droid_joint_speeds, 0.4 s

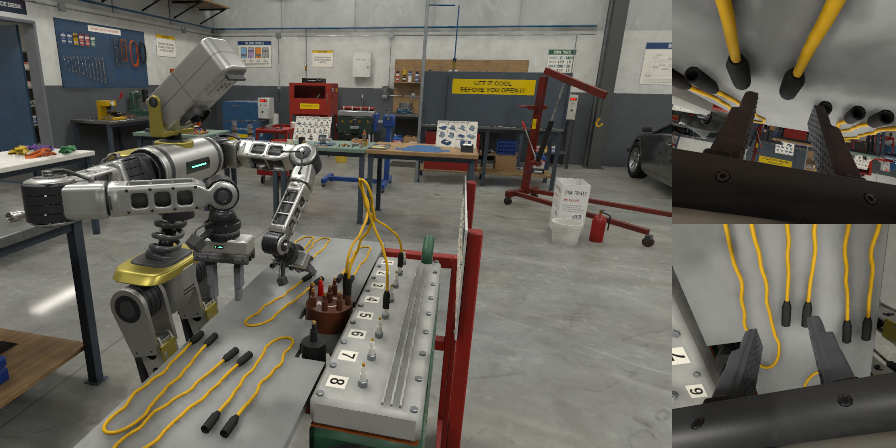R joints 106 77 -104 113 -86 90 -61, 380 -361 196, 0 0 -100, -99 -11 0, 41. L joints 92 2 -135 101 80 -95 -1, 364 170 39, 18 74 -65, -97 23 0, 45. Torso joints 471. Base. Camera 830 -1159 610, -26 92 -28, 96 27 2

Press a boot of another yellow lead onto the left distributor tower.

[0.00, 0.00, 0.00, 0.00, 0.00, 0.00, 0.00, 0.63, -0.13, -0.01, -0.06, -0.13, -0.05, 0.05, 0.02, 0.71, 0.000, 0.000, 0.000, 0.000]
